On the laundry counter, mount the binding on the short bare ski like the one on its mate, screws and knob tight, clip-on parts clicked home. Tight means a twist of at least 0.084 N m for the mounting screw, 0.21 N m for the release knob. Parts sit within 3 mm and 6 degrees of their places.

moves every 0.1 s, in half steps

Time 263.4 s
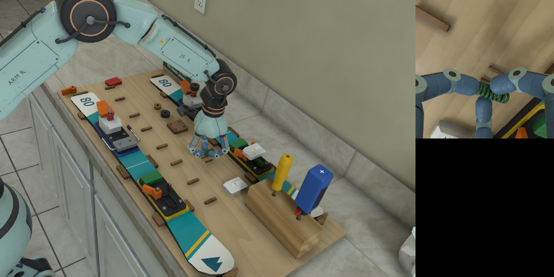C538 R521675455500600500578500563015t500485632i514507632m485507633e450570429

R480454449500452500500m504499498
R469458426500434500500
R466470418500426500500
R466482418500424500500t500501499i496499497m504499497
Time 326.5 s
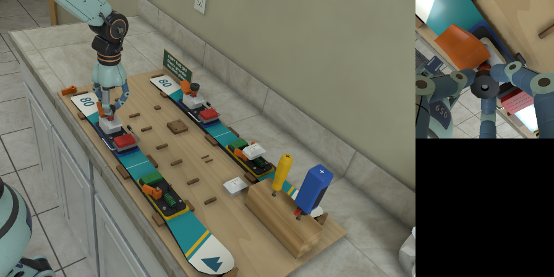C538 R450659475499600500584500446023t500481646i519504645m485514646e406544422

R501498499499534499500
R501498499500562500500t501520490i469500484m518473483
R501498499500574500500
R501498499500572500500t501520490i468501484m518472483
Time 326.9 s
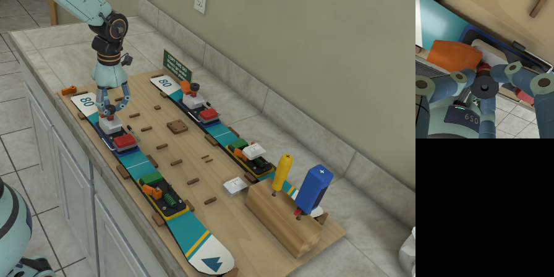C538 R450659475500600500554500416023t500481646i518504645m485514646e406544422

R501498499500546500500
Rt501520489i468503483m517471482
R499498499t501520490i468504484m517470482
hold
Rt501520490i468504484m517469482
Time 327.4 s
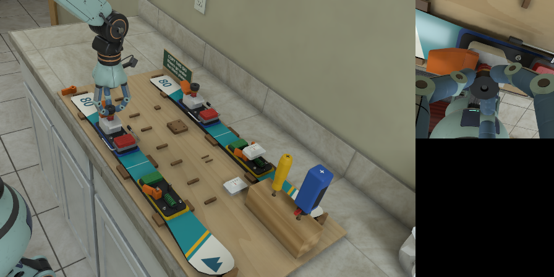C538 R450659475500600500543500410023t500481646i518505645m484513646e406544422

Rt501520490m517469481
Rt501520490
Rt501520490
Rt501520490
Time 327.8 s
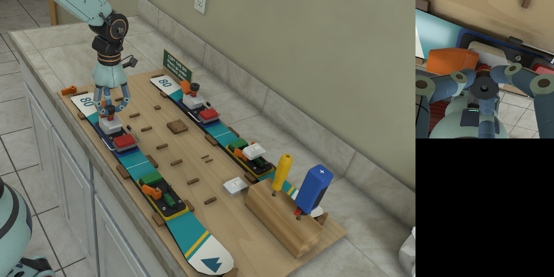C538 R450659475500600500543500410023t500481646i518505645m483513646e406544422

Rt501520490
Rt501520490
Rt501515493i475501488m517477486
Rt500505498i492500497m506493497
Rt500499500i501501500m499500500
Rt500497500i502502500m497501500
Rt500495500i503504500m495501500
